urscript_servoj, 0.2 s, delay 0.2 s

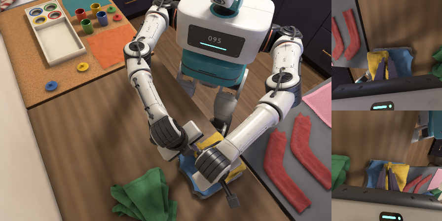R joints 98 -3 -89 40 119 -97 -7, 508 56 82, -30 27 -91, -74 53 40, 9. L joints 107 2 -118 34 -62 109 81, 556 165 83, -27 20 -94, 76 -55 -33, 9. Torso joints 215. Base. Camera 799 77 808, -48 -20 -86, -38 93 -1
servoj([1.7133, -0.0503, -1.5564, 0.7055, 2.0771, -1.7000, -0.1249]) # right
rq_move(237) # right
servoj([1.8589, 0.0432, -2.0529, 0.5931, -1.0799, 1.8976, 1.4101]) # left
rq_move(238) # left
set_torso([0.215])
set_base([0.000, 0.000, 0.0000])

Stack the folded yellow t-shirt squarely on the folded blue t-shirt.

servoj([1.7041, -0.0461, -1.5542, 0.7010, 2.0742, -1.6942, -0.1371]) # right
rq_move(245) # right
servoj([1.8585, 0.0501, -2.0511, 0.6068, -1.0818, 1.8804, 1.4175]) # left
rq_move(245) # left
set_base([0.000, 0.000, -0.0002])
